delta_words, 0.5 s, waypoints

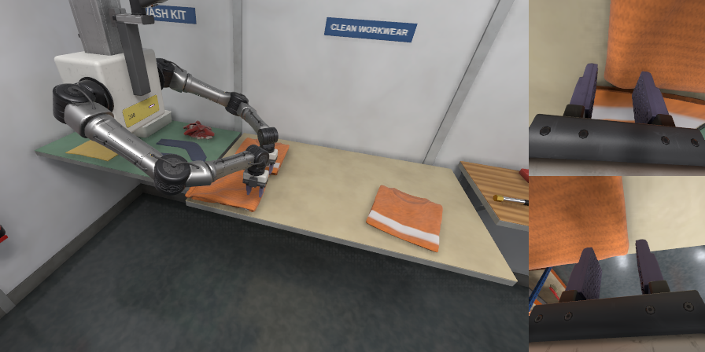R -5 668 852, 0 100 0, 97 1 -26, 42. L 39 666 1029, 0 100 0, -97 0 26, 42. Base. Camera 1555, 3 57 82, 100 -5 0

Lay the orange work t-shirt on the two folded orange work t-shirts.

R right 12 down 19 tipaway 0 L right 1 down 22 near 1 tipaway 0 B500500500
